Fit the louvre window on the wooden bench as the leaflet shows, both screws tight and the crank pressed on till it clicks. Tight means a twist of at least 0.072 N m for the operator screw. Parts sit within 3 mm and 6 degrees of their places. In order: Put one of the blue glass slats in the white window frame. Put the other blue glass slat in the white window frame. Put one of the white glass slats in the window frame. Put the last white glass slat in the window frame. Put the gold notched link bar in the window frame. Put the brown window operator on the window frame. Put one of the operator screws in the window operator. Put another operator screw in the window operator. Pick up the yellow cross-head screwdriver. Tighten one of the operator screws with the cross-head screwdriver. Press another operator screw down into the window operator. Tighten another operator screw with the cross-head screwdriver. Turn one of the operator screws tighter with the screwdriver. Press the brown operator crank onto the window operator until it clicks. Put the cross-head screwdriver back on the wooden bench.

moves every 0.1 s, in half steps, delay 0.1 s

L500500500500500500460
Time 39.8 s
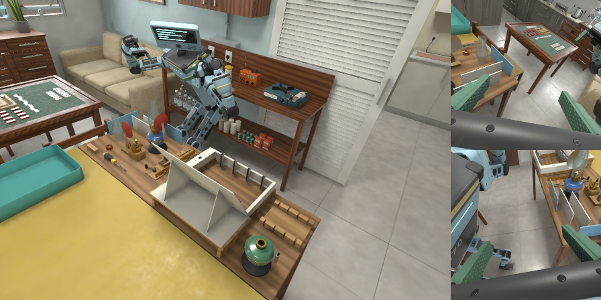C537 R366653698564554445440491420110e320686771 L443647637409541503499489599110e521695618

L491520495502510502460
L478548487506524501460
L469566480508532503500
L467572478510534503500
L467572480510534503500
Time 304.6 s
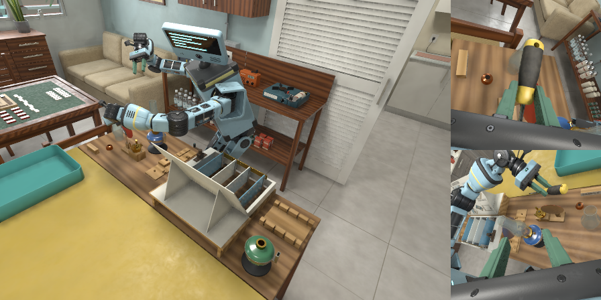C537 R383632598508564423410538522051e384652694 L363685542469564570578475557027e456652494

L482596442476480503500
L484598444476482505500e506518497
L486598443476484505500e504518499
L488596443478484505500
L489590449480484505500
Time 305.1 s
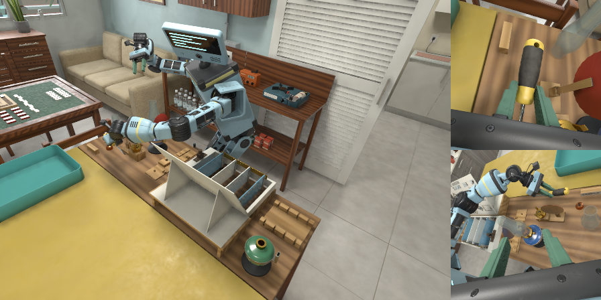C537 R384632598508564423410538522051e384652694 L358712527455575548567492574027e458658492

L494554469486490502500
L498518488494496501500
L500498500
hold
hold
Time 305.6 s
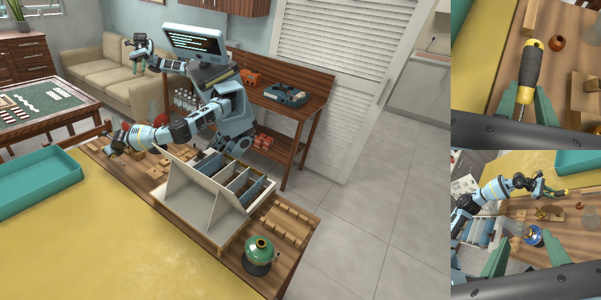C537 R384632598508564423410538522051e384652694 L357725519450578537561501579027e458662493

hold
hold
L502498498
hold
L500500500
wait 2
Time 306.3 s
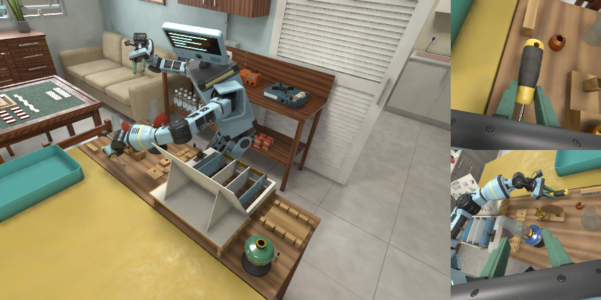C537 R384632598508564423410538522051e384652694 L357725519450578537561501579027e458662493

L500518500
L500536500
L500542500
L500534500
L502526500
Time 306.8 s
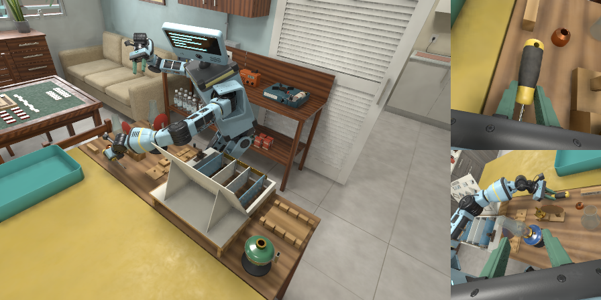C537 R383633598508564423410538522051e384652694 L357731519450578537561501579027e458666494

L500518500
L500514500
L500514502
L500512500
hold
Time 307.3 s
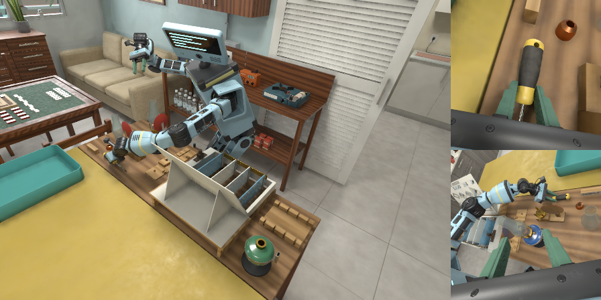C537 R384632598508564423410538522051e384652694 L357735519450578537561501580027e457668496

hold
L500512500500500498520
hold
hold
hold
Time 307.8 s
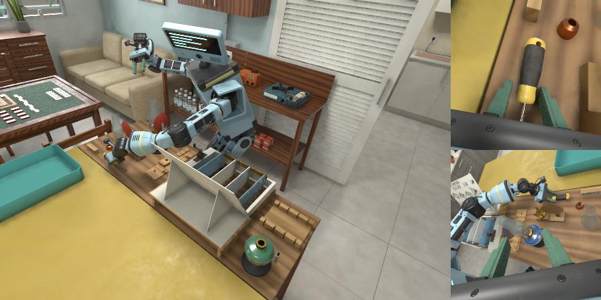C537 R383633598508564423410538522051e384652694 L357736518450579537560501580046e457669496

L503500506
L501468506
L500430502
L503408495
L511406490
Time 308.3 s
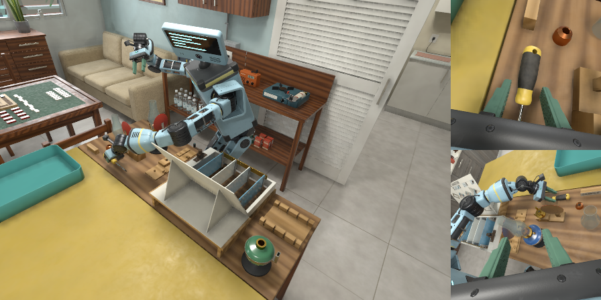C537 R383632598508564423410538522051e384652694 L357729519450579537561501580047e458664494

L520406485e526442472
L527404478e534442471
L533402475e541446472
L533408475
L522446485
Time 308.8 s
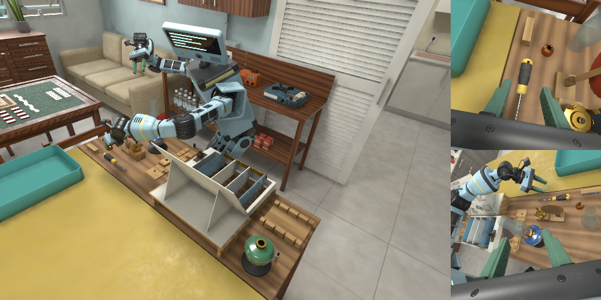C537 R384632598508563423410538522051e384652694 L363702515450579537561501580047e466649486

hold
hold
hold
L500500500
hold
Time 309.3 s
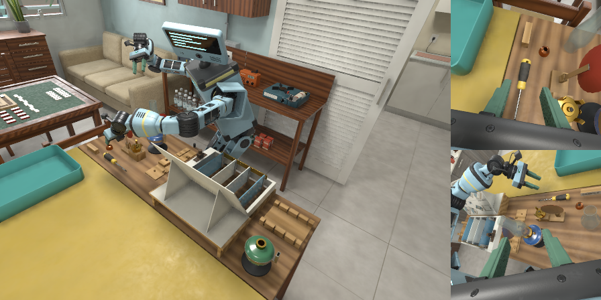C537 R383633598508564423410538522051e384652695 L365696513451579537561501579047e469646484

hold
hold
hold
hold
hold
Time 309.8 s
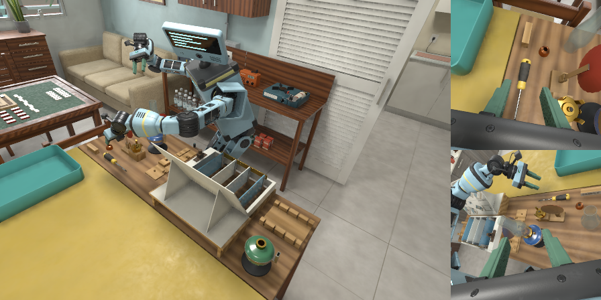C537 R383632598508564423410538522051e384652695 L365695513451579537561501579047e469646484

hold
hold
hold
hold
hold
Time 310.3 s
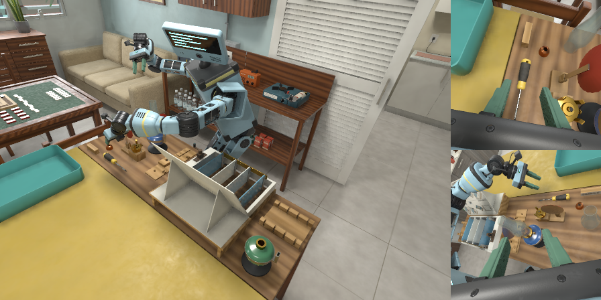C537 R384632598508564423410538522051e384652695 L365695513451579537561501579047e469646484

done
